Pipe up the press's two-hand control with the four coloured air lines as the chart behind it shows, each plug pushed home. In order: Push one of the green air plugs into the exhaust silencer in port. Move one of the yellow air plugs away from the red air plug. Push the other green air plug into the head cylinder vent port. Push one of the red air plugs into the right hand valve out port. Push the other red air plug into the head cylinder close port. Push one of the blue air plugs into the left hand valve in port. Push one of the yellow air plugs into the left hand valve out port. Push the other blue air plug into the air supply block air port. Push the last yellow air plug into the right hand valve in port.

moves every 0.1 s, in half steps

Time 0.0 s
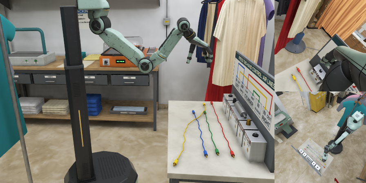C520 R591592644500600500596500527115t519487648i527625649m505626650r484626645e510599651

hold
Rm500498500
Ri497500500m500477498r500488501
Ri495500500m501448482r500451492
Ri494500499m502437455r502431465
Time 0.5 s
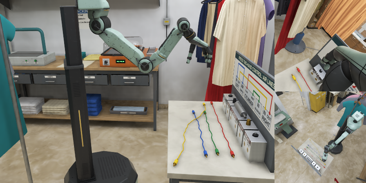C520 R591592644500600500596500527110t519487648i525625649m505608649r484616646e510599651

Ri495500499m502457451r503444438
Rm502483467r504476447
hold
Rm500499492
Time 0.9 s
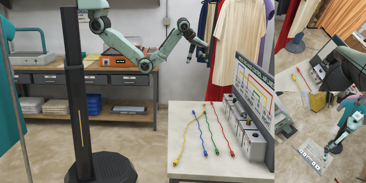C520 R591592644500600500596500527080t520487647i520620650m508553595r487549582e510599651

hold
B500500499
B500500495
B500500490
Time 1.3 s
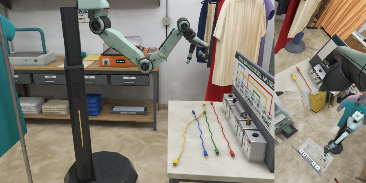C520 R591592644500600500596500526080t520487647i520620650m508553590r487549580e510599650

B500500485
B500500480
R499500498 B500500475
B500500471
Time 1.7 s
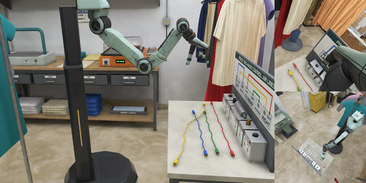C520 R590592635500600500598500522080t520487647i520620650m508553590r487549580e508599645

R499500498 B500500467
B500500462
B500500458
B500500454
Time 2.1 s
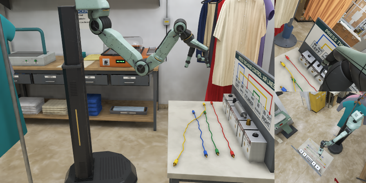C520 R583592614500600500600500509080t520487647i520620650m508553590r487549580e504599634

B500500450
B500500448
R499500499 B500500445
B500500441
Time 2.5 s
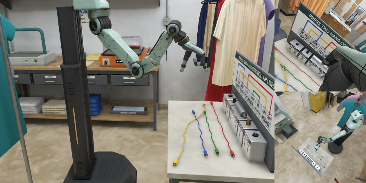C520 R572592587500600500600500494080t520487647i520620650m508553590r487549580e497599621

B500500438
B500500436
R500498500 B500500434
B500500433
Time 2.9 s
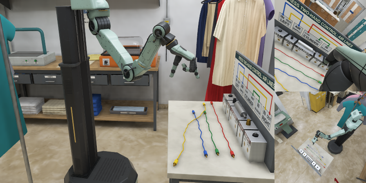C520 R552592558500600500597500474080t520487647i520620650m508553590r487549580e485599606

B500500432
B500500430
B500500430
B500500430
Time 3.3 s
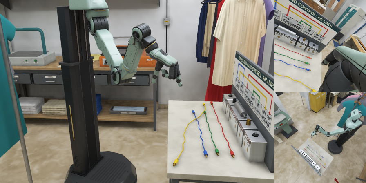C520 R525592532500600500589500454080t520487647i520620650m508553590r487549580e469599592

B500500430
B500500430
B500500431
B500500432
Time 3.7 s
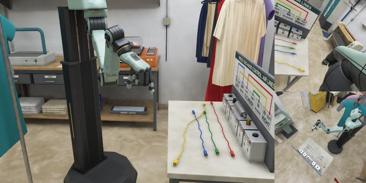C520 R492592512500600500577500436080t520487647i520620650m508553590r487549580e451599582

B500500434
B500500435
B500500437
B500500440
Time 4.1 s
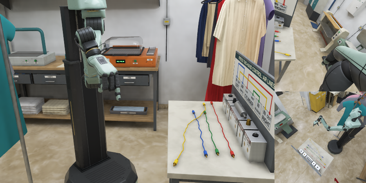C520 R463592501500600500565500424080t520487647i520620650m508553590r487549580e432599577

B500500442
B500500445
B500500449
B500500453
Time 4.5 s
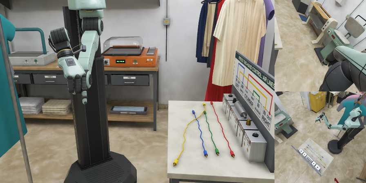C520 R428592495500600500549500413080t520487647i520620650m508553590r487549580e416599576

B500500456
B500500460
B500500464
R503500501 B500500469
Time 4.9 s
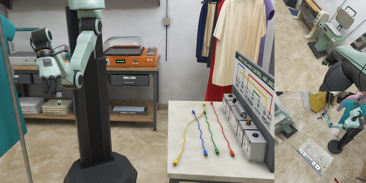C520 R406592495500600500538500407080t520487647i520620650m508553590r487549580e404599576

B500500473
B500500477
R502500499 B500500482
R502500499 B500500488
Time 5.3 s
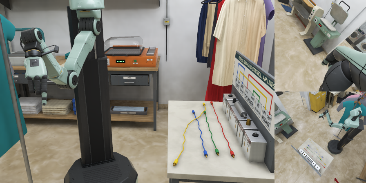C520 R395592496500600500531500405080t520487647i520620650m508553590r487549580e397599577

B500500493
hold
hold
hold
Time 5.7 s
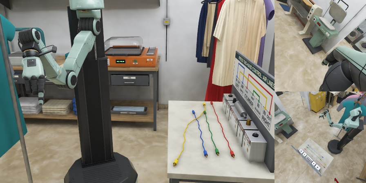C520 R392592496500600500530500405080t520487647i520620650m508553590r487549580e396599578

E507500
E526500
E555501
E587501
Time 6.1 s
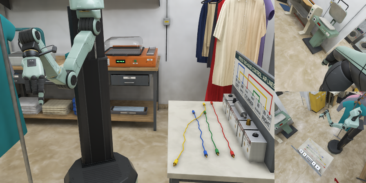C520 R392592496500600500530500405080t520487647i520620650m508553590r487549580e396599578

E616502
E637502
E649502
E651502
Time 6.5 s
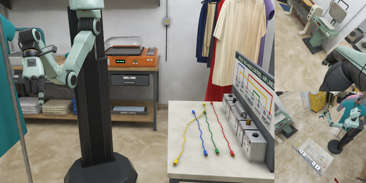C520 R392592496500600500530500405080t520487647i520620650m508553590r487549580e396599578

E643502
E624502
E596502
E562501
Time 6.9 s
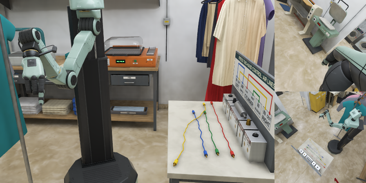C520 R392592496500600500530500405080t520487647i520620650m508553590r487549580e396599578

hold
R499500501
hold
R500500500
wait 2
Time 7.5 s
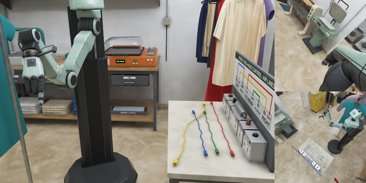C520 R391592496500600500530500405080t520487647i520620650m508553590r487549580e396599578

hold
B503500502
B510500510
B520500520
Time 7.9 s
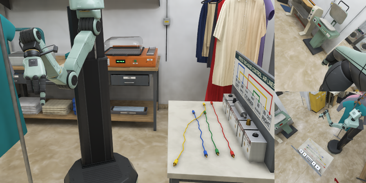C520 R395592494500600500532500405080t520487647i519620650m508553590r487549580e397599576

R508504493 B530501530
B538501539
B545502546
B552502552
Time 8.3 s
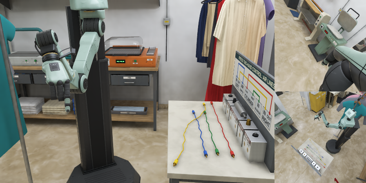C520 R425592475500600500543500410080t520487647i519620650m508553590r487549580e414599559

R503498501 B556503556
B558503559
B559503559
B558503557
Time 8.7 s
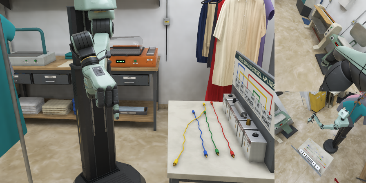C520 R471592456500600500559500419080t520487647i519620650m508553590r487549580e444599538

B555503556
B551503551
B545502544
B537502536
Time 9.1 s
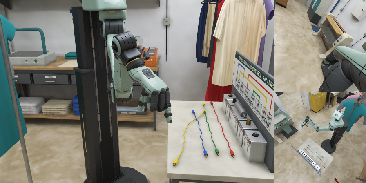C520 R511593447499600500570500429080t520487647i519620650m508553590r487549580e474599523

B528501528
R495496503 B518501517
R490496502 B508501507
hold
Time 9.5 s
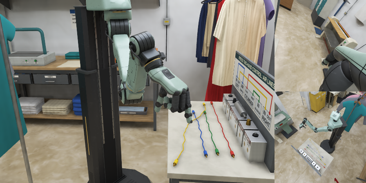C520 R522592445499600500573500432080t520487647i519620650m508553590r487549580e485599518

hold
R500500502
hold
hold
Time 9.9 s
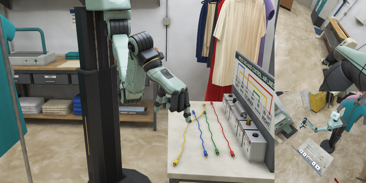C520 R522592446500600500573500432080t520487647i519620650m508553590r487549580e485599518

hold
hold
hold
hold
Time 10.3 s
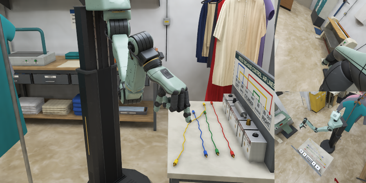C520 R522592446500600500573500432080t520487647i519620650m508553590r487549580e485599519

B500500500
R500508500e500508500
R500522500e500522500
R500536500e500536500
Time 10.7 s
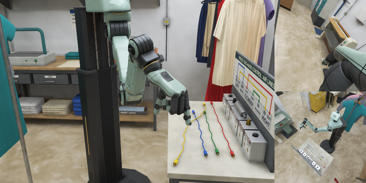C520 R522596446500600500573500432080t520487647i519620650m508553590r487549580e485601519

R500548500e498546502
R500552500e499548504
R500546500e500544502
R500542500e500542500
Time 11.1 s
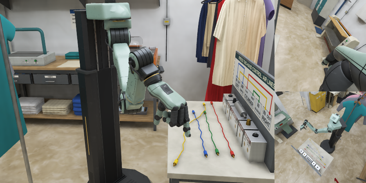C520 R522607446500600500573500432080t520487647i519620650m508553590r487549580e485611519

R500540502e500540500
R500532502e501534496
R500516500e501522494
hold
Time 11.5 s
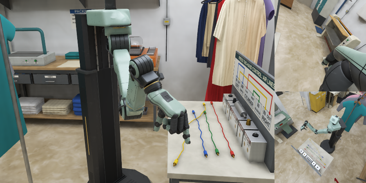C520 R522612446500600500573500432080t520487647i519620650m508553590r487549580e485619519

hold
hold
hold
R510508510496498503500t500501500i500501500
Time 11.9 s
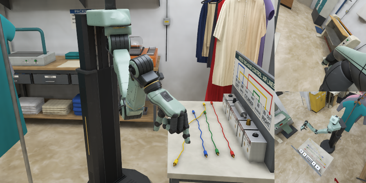C520 R522612446500600500573500432080t520487647i519620650m508553590r487549580e485619519

R521518522493494504500t500504501i500497500
R533526532489492504500t500507501i500494500
R541532539487492507500t500509501i500491500
R546536546485490507500t500510500i500491499
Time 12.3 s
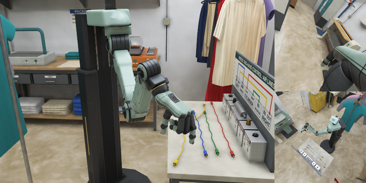C520 R528617452496600492577498436069t520495649i520613650m508553590r487549580e489626526

R549540549483488508500t500510500i500490500
R551542551484488510500t500511500i500490497
R551542551484488510500t500510499i500490491
R551544551484486510500t500510494i501491486
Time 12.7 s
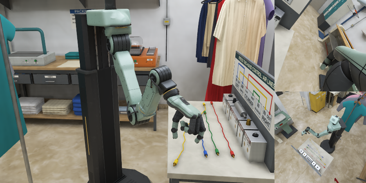C520 R540627464491597477583495445045t520510648i520596643m508553590r487549580e494636539

R549544551483488508500t501510486i502492484
R549542551483488508500t502510482i502492490
R551542551483488508500t502508487i502491496
R551542549483488508500t500508494i501490500
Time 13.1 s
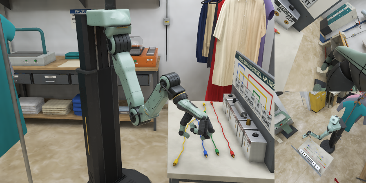C520 R551636474488592463588493453026t522523630i523584631m508553590r487549580e496644554

R549544549484488510500t500509498i501495500
R549544551484488510500t500508499i500497500
R549544551483486508500t500506500
R549542549483486508500t500499499i501493498m500500499r500500498
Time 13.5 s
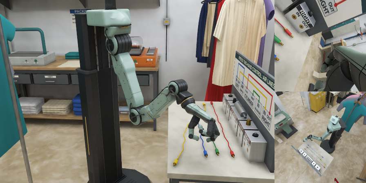C520 R562646485486586451593494463014t522533629i523580631m508552590r487549580e495650568

R549542549481488508500t500497500i500499500m501500500r500500499
R549544551481488508500t501500500
R549544551483486508500t501503499i500498499m500500499
R549544549483486508500t501509497i502491496m500500496r500500497
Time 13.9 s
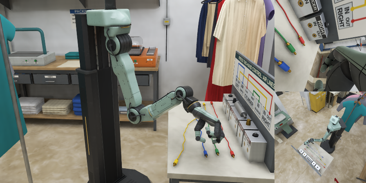C520 R573655495486577438596495473012t523533628i524576630m508552589r487549579e492653579

R549544549483488508500t500502500i500501500m499500500r500500501
R549544551483488508500i499505502m500500502
R549542549483486508500
R542540542485488507500
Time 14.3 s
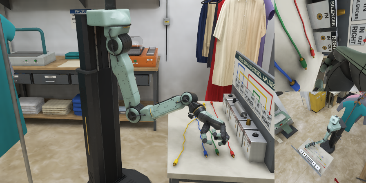C520 R583664506488568427598499482012t523534628i523579631m508552589r487549580e490655586

R536534535487490505500
R528526527490492502500
R519518521495494503500
R508508511
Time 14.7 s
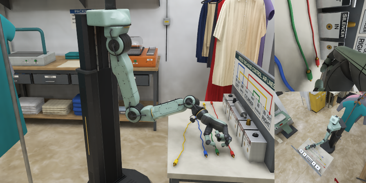C520 R588668511489562423599500487012t523534628i523579631m508552589r487549580e489655589

R503502504
hold
hold
R496510499
R494522499
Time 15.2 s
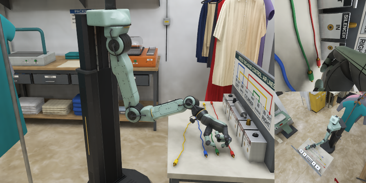C520 R588670511490562423599501487012t523534628i523579631m508552589r487549580e489655589

R496534501
R498536500t499501500i500498500
R500526500500498498500t500505500i501495500
R500514500
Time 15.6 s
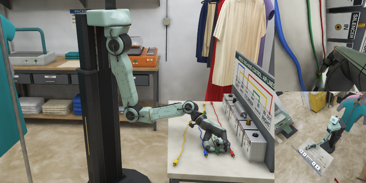C520 R588676511490562422599500488008t522537628i524576631m508552589r487549580e486656590

R498506500i500495500
Ri500495500
R500502500t500501500i501495500
Rt500502500i501495500
